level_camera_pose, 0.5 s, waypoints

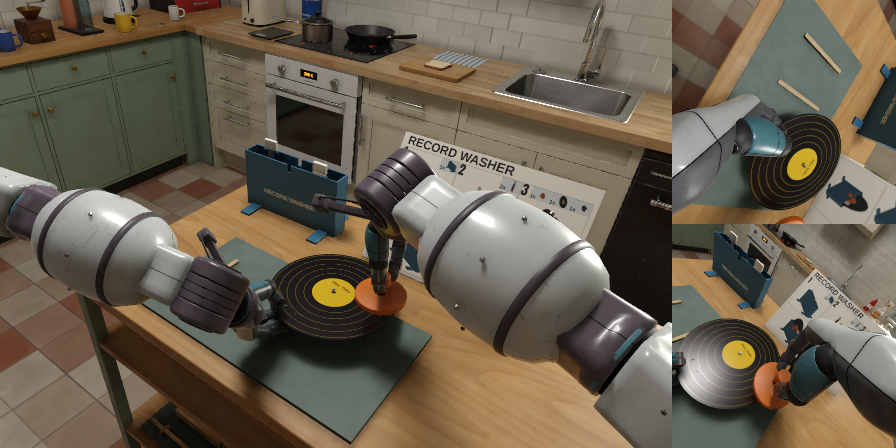R 102 523 648, 0 100 -1, 28 1 96, 18, tips 21 34 154, 30 74 155, 5 72 154. L -47 608 665, 73 29 62, 44 -89 -11, 0, tips 35 -87 128, 31 -99 154, 5 -89 154. Base. Camera 698, 3 55 83, 100 -5 0
R525631412500600499528501596018t500500500i500500500m500500500 L488652416573529562544411489000t500500500i500500500m500500500 B500500500

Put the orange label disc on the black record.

R525630412500600499528501596003t501513497i499491497m501497499 L488653416t498494495i501511499m501507498
